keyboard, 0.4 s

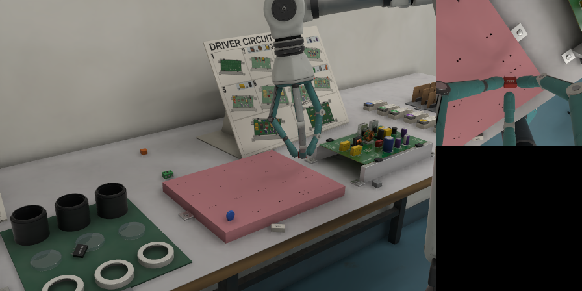R 172 380 876, 15 98 -14, 83 -20 -52, 16, tips 0 -14 200, 14 10 200, -11 6 199. Base. Camera 457, 0 38 92, 100 0 0

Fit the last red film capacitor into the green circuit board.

> d99 r6 w36 k8 q19 j2 x15
